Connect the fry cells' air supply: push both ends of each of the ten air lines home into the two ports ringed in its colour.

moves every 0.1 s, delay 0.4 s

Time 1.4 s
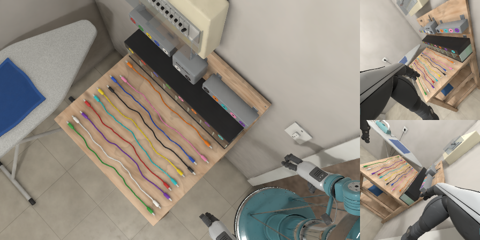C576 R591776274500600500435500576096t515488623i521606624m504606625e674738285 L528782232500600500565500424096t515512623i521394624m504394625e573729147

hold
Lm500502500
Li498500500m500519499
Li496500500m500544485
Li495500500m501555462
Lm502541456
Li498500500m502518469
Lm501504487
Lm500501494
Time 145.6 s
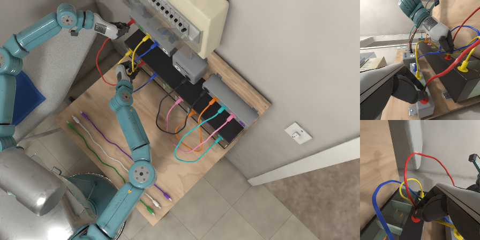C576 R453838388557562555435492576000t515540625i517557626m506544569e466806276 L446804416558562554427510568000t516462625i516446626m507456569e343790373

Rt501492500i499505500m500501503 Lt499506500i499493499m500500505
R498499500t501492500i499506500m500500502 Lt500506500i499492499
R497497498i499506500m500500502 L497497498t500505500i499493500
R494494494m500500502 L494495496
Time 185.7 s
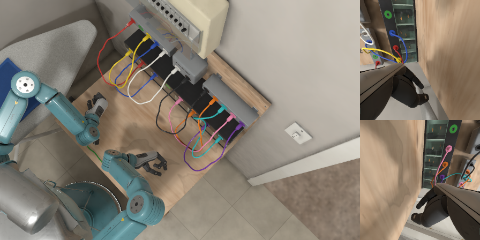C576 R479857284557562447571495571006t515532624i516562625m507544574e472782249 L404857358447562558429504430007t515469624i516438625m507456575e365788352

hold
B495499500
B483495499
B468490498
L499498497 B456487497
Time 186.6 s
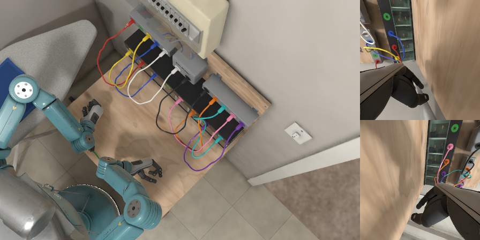C576 R473858273557562446571496570006t515532624i516562625m507544574e466783237 L399857348446562557429503430007t515469624i516438625m507456575e360788341

B482495499
hold
hold
hold
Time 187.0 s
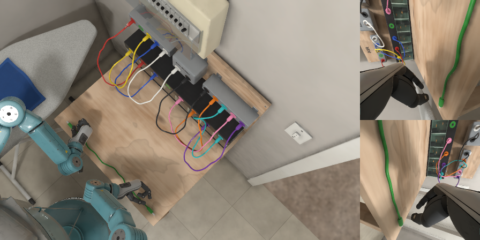C576 R463858252557562446572495570006t515532624i516562625m507544574e456783219 L389857328447562558428504430007t515469624i516438625m507456575e351788323

hold
hold
hold
R502505500 L498505503
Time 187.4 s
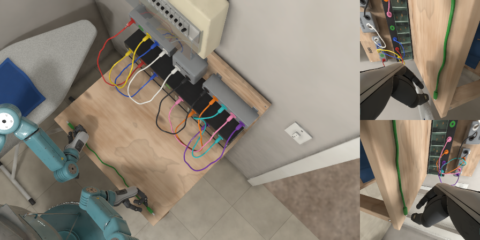C576 R461858251557562446572496570006t515532624i516562625m507544574e456783218 L388858326447562558428504430007t515469624i516438625m507456575e351788322

R503511500500499500500 L495511505
R504516500 L493517507500499500500
R505519500499499500500t500503500i500499500 L493520508t500498500i500502500
R504518500t500505500i500497500 L495519506t500495500i500504500
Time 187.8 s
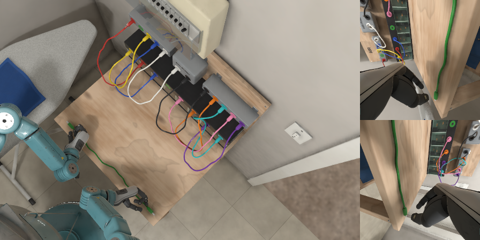C576 R462858251557562446572496570006t515532624i516562625m507544574e456783218 L388857326447562558428504430007t515469624i516438625m507456575e351788322

R502514499 L497514504i500504500
R501509499t500505500i500496500 L499508502t500496500i500505500
Rt500504500i501496500 L499504500t500496500i500505500
R500502500t501504500 Lt501496500i501505500
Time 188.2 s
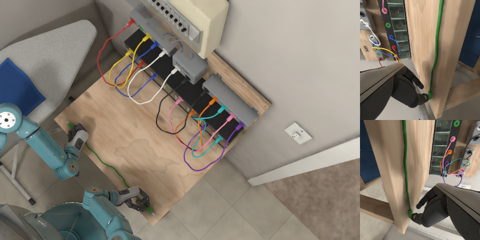C576 R463864250557562446571496570006t515532624i516562625m507544574e456787219 L386864328446562558429504430007t515469624i516438625m507456575e350792323

Rt501505500i500496500 L500502500t501496500i501506500
Rt501502500i500495500 Lt501495500
Rt501500500i501495500 Lt501495499i501507498m500500499
Rt502506498i501495498 Lt502490497i502511496m500500498
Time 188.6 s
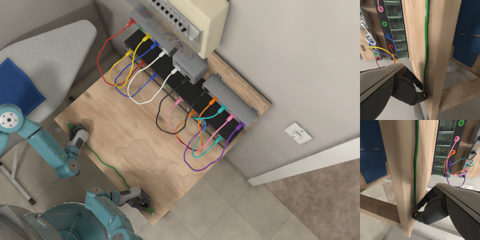C576 R464868250557561446571496570000t514537625i516559625m507544574e457790220 L385868329446562558429504430000t514464624i516443626m507456575e350795324

Rt502511497i502491497m500499499 L499503500m500500497
R500503499m500499498 Lm500500497
R500502499m500500497 L499502500
R500499500i501491497 L500499500
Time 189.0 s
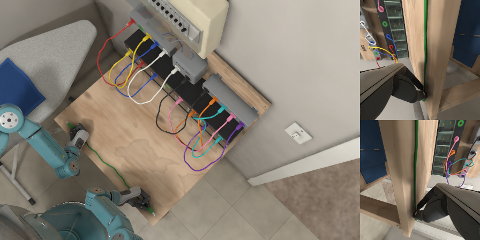C576 R464868250558561446571496571000t514538625i516557626m507544574e457790220 L385868329446562558429504430000t514462625i516445627m507456575e350795324

R499493500500499500500 L500493499
R498483501500497500500m500500499 L501483498500502500500m500500499e496485499
R497474502500495500500e498478492 L502474497500505500500e493479498
R497474502500494500500m500500498e499478491 L502474497500506500500m500500498e490479499
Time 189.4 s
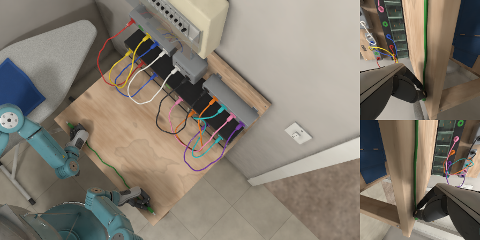C576 R464867250558561446571496571000t514540625i516557626m507543572e457790220 L385868329447561558429504430000t514461625i516444627m507456571e350795324

R497479502500494500500e499483492 L501480497500506500500m500500498
R499489501m500500498e499489494 L501489498m500500498
R500496500e500496498
R500500500499500500500 L500500501500500501500
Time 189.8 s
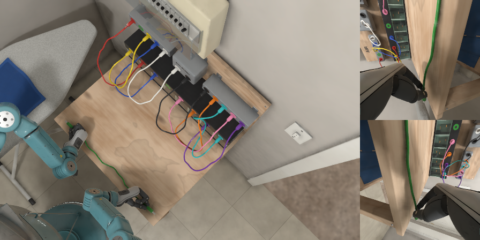C576 R463860251560561449567496574000t514540625i516557626m507544570e456782217 L386860329449562560426504433000t515461625i516444627m507456570e347787324

Rm500500499 Lm500500499
hold
hold
hold
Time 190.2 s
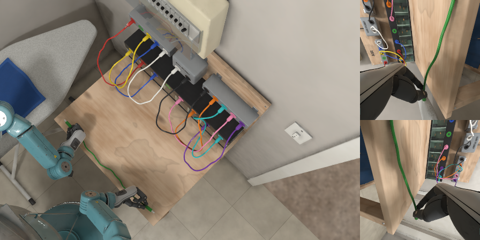C576 R462856252562562452564496577000t514540625i516557626m507544568e456780215 L386856328452562562423504436000t515461625i516444627m507456568e346785323

R500501500 L500501500
L501501501
hold
R501500500
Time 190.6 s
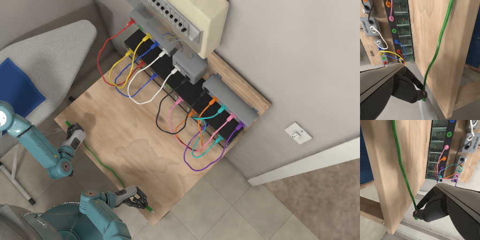C576 R462856252562561451564496577000t514540625i516557626m507544567e456780215 L386856328451561562423504436000t515461625i516444627m507456567e346785323

hold
hold
hold
B503501500
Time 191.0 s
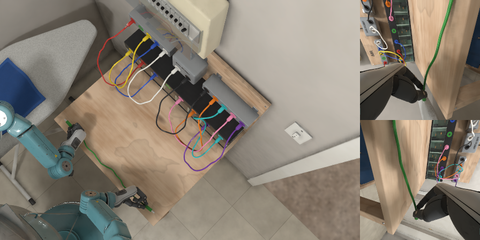C576 R462856252562561451564496577000t514540625i516557626m507544567e456780215 L386856329451561562423504436000t515461625i516444627m507456567e346785323

B512503500
B526506500
B540510500
B550513500
L500501501 B555514501
B554513501
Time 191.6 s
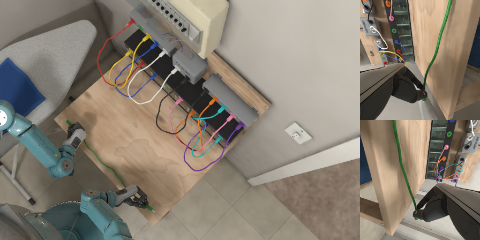C576 R463855253563561452564496577000t514540625i516557626m507544567e457780217 L387855330451561562423504436000t515461625i516444627m507456567e347785325

B549512500
B539510500
B526506500
B511502500
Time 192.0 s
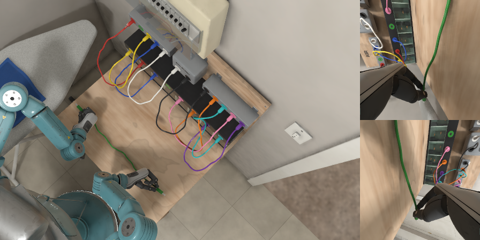C576 R474856271562561451564496577000t514540625i516557626m507544567e468780235 L398856348451561562423504436000t515461625i516444627m507456567e358785343

R499499498
hold
hold
hold
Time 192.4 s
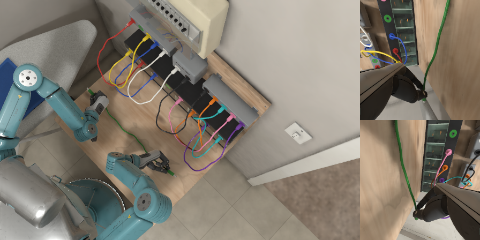C576 R484856288562561451564497577000t514540625i516557626m507544567e478780251 L408856364451561562423503436000t515461625i516444627m507456567e367785359

hold
hold
R499495501500498500500 L500495500500503500500
R497489503500494500500 L500488500500506500500
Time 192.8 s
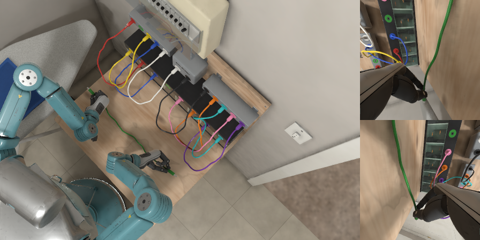C576 R484856287562561451564496577000t514540625i516557626m507544567e478780251 L407856364451561562423504436000t515461625i516444627m507456567e367785359

R495480505499490500500 L500478501500510499500
R493474507499486500500 L501471501500515499500
R492471510499484500500 L502467502500517499500
R491471512499483500500 L502465504500518499500e457477500
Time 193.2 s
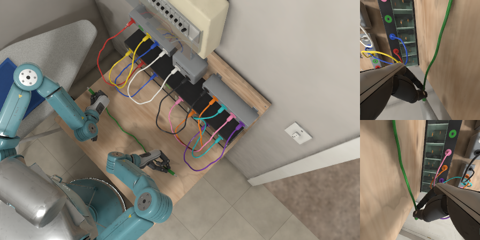C576 R484855287563561452563496578000t514540625i516557626m507544567e478780251 L408855364452561563422503437000t515461625i516444627m507456567e367785359

R488475517499483501500 L504466506500518499500e453485502
R486480521499483501500 L506467507500518499500e451500506
R485484524499483500500 L508468510500518499500
R485487526499483500500e494491498 L508469511500519499500m500500501
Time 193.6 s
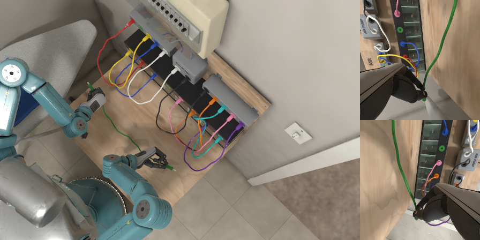C576 R482845291571561464547497588000t514540625i516557626m507544567e478772245 L409844365466562571411504454000t515461625i516444627m507456567e355777360

R485487526499483500500 L508469510499519499500e458512500
R484487526499483500500 L508469511499518500500e463515501
R483489526499483501500 L508470511500518500500m500500501e468512499
R482493526499483501500 L507471510500519499500e473509496
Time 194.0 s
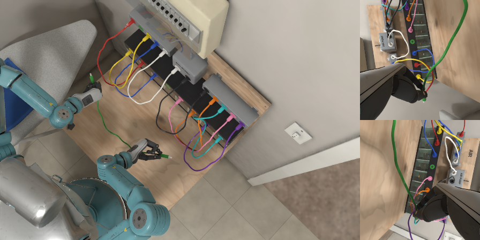C576 R476836300577561482523499597000t514540625i516557626m507544567e476766241 L412830368487562577402506479000t515461625i516444627m507456567e336775361

R480498526499483500500 L506473508500519499500m500500501e477511497
R476505526499483500500 L505475508500518499500e482512499
R474509526499483501500 L504477508500518499500
R474511526499483501500 L504478507500518499500
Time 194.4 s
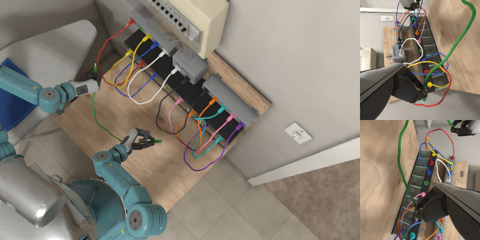C576 R469831312580561500499501600000t514540625i516557626m507544567e474763240 L416817373508563577400506506000t515461625i516444627m507456568e320779360

R479511527499483500500 L506480509500518499500
R486510527499484500500 L510484513500518499500
R500507528499485501500 L518492521500517499500
R515505529500485501500m500500501 L526500528501515499500
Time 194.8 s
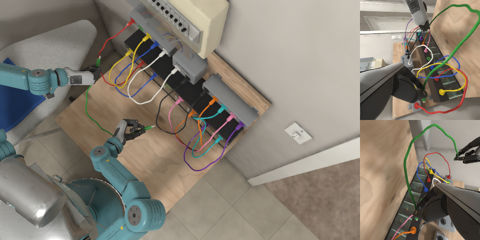C576 R459832323577561519474503597000t514540625i516557626m507544567e473765245 L419806376530563572406508532000t515461625i516444627m507456569e312783359

R527504530500486501500e518520493 L533507534501514499500
R532503530499487500500 L535510536500514499500
R532502529499489500500m500500501 L533509535500512499500
R528501526500491500500 L528507531501509499500e542509507
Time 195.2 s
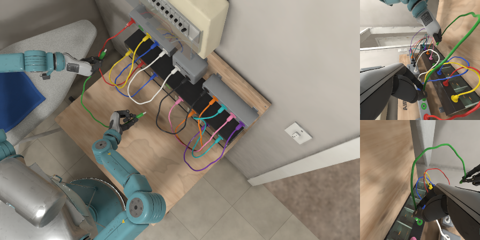C576 R453836336570562535452505588000t514540625i516557626m507544567e474771249 L424799381548563562417509555000t515461625i516444627m507456569e313784360

R522500521e502510505 L523504524501505499500e535503503
R517500516500498500500m500500501e503513505 L518501518501502500500
R512500511500499500500e502510505 L512500512
R507499507e501507503 L507500507
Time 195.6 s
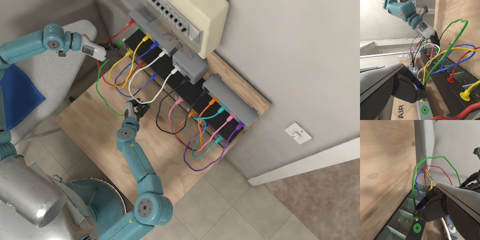C576 R465837349563563546437506577000t514540625i516557626m507544568e478777248 L439802395560562551430510570000t515461625i516444627m507456569e330789366

R503499503e501503500 Lm500500499
L500499501
R500500500m500500499
Rm500500498 Lm500500499
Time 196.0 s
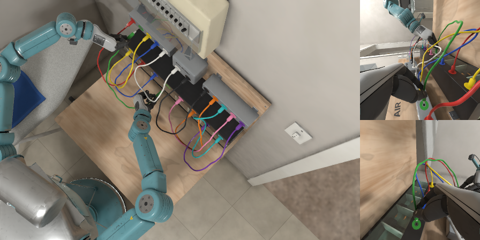C576 R473838357560563550433506574000t514540625i516557626m507544570e479780250 L447804403562562548433510574000t515461625i516444627m507456569e342790366

hold
hold
R499499499
L499499499
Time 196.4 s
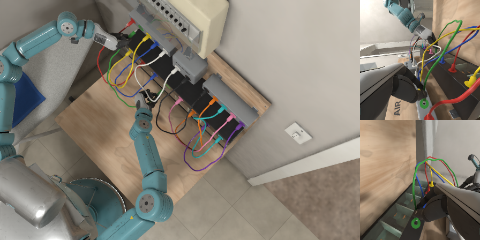C576 R473837357560562550433505574000t514540625i516557626m507544570e479781251 L447803404562562548433510574000t515461625i516444627m507456568e343789366

hold
hold
hold
R505501502e502504500 L507501503
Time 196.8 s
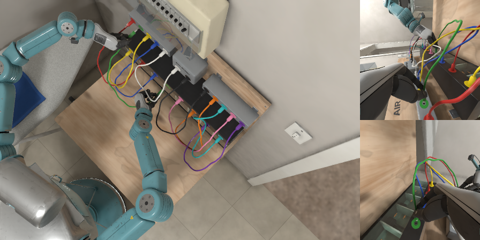C576 R473837357560562550433505574000t514540625i516557626m507544568e479781251 L447803404562562548433510574000t515461625i516444627m507456568e343789366

R509501505e503508500 L512502506
R509502505500500501500e503508501 L512502505
R504499503m500500499e502505500 L505498503
R501500501 L501500502
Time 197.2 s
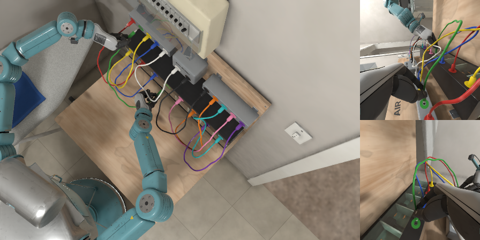C576 R473837357560562550433505574000t514540625i516557626m507544568e479781251 L447803404562562548433510574000t515461625i516444627m507456568e343789366

R503500503 L503500503
R505500503 L504500504
R505499503 L502500505
R504499503 L501501505
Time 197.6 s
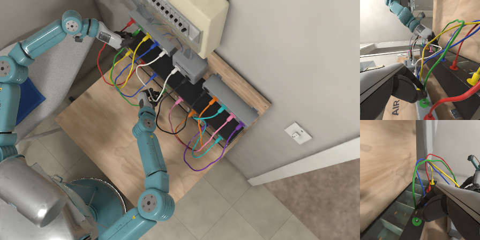C576 R476838359560563550433505574000t514540625i516557626m507544567e480784251 L451804406562562548433510574000t515461625i516444627m507456568e348790366

Rm500500501 L502502504
hold
Lm500500501
Rm500500501
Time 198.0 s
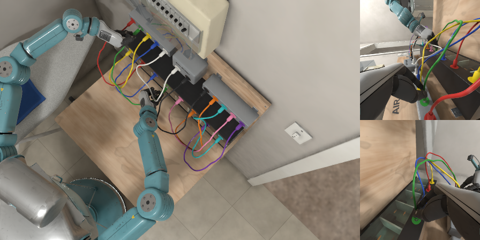C576 R477837360559563550433505574000t514540625i516557626m507544567e479784252 L451803407562562548433510574000t515461625i516444627m507456568e351791365

hold
Rm500500501 Lm500500501
L502501503500500499500
R504502501502500497500m500500501 L502502503502500497500
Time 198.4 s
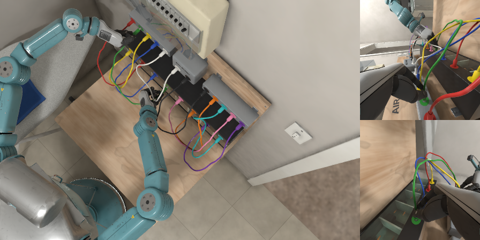C576 R477837360559563550433505574000t514540625i516557626m507544568e479784252 L452803407562562548433510574000t515461625i516444627m507456568e351791365

R504503501505499494500 L502503503505499494500
R504505502509498490500 L503504504509498491500
R505504503512498488500 L504505505511498488500
R508503504511498490500 L505505507510498489500
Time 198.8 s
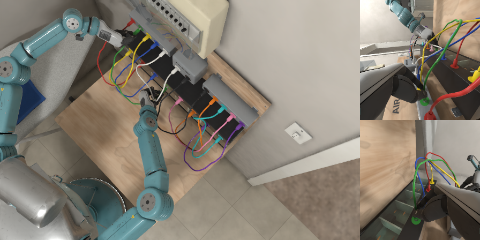C576 R477837360560562551433505574000t514540625i516557626m507544569e480785251 L452803407563560548434510574000t515461625i516444627m507456569e350791366

R511502506507499493500 L506504508506498493500
R512501507504500496500 L507503510503499496500
R515502508 L510504512
R517503509 L511505513501499499500
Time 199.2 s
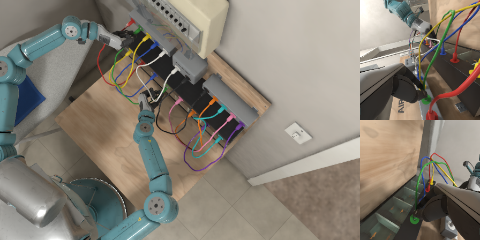C576 R478838360565547559431505572000t514540625i516557626m507544570e484793249 L452804408569546556434510574000t515461625i516444627m507456569e344795367

R519503509500501499500 L511505514
R518502509 L509505511
hold
R515503507
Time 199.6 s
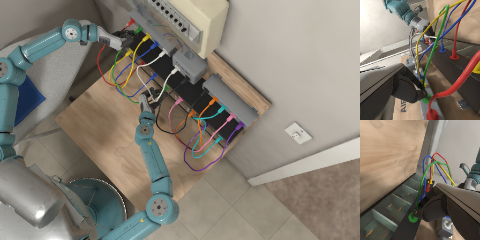C576 R478838361566541563430504571000t514541625i516557626m507544570e486798249 L453804409571540558434510574000t516461624i517444626m507456569e344798368

hold
hold
R514502506499502501500 L508505510499499501500
R512502505498502502500 L507504509498499502500
R508501504496502503500 L504502506497499504500
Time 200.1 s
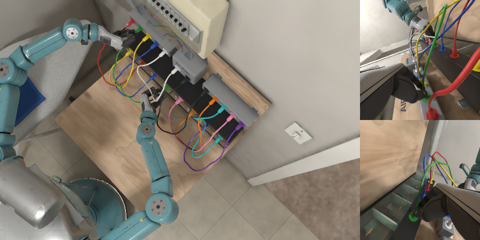C576 R479838362566541563430504571000t515541625i516557626m507544570e485798249 L454804409571540558434510574000t516461624i517444626m507456569e345799368

R503500502494502505500 L502501503495500506500e506486497
R501499500493502507500 L501499502493501508500
R499499500492501509500 L500498500492501509500
R499499499492501508500e490481505 L499498499493500508500
